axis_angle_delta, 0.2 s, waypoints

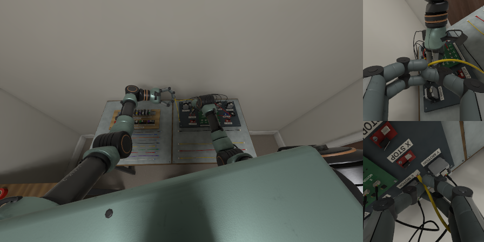R 614 -215 112, 50 7 -86, 58 71 40, 0, tips 0 -6 146, 12 6 147, -12 3 146. L 605 -84 262, -4 -95 -30, -76 23 -61, 0, tips 0 5 129, 12 -3 130, -12 -3 130. Base. Camera 121 -15 812, 50 -11 -86, -22 -98 0

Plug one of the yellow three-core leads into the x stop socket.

right position: 0.1 0.3 -2.4; rotation: -0.01 -0.16 -0.99 2.5; thumb: 0.0 0.7 -0.3; index: 0.0 -0.7 -0.3; middle: 0.0 -0.3 -0.1
left position: -0.4 0.1 -2.9; rotation: 0.71 -0.13 0.69 0.6; gripper: 0.0; thumb: 0.0 -1.4 -1.1; index: 0.0 1.2 -0.8; middle: 0.0 1.1 -0.8
base: 0.0 0.0 0.0
